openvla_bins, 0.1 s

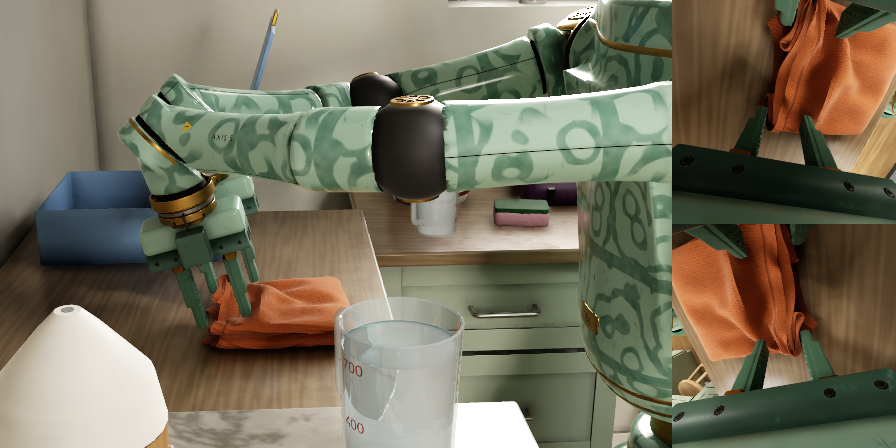R -127 65 1172, 26 94 24, -96 27 0, 40. L -128 96 1074, 25 89 38, 97 -26 -3, 40. Base. Camera 460, 0 -95 -31

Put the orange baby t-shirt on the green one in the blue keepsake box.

126 127 128 128 127 132 92 126 127 128 128 127 131 92 128 128 128
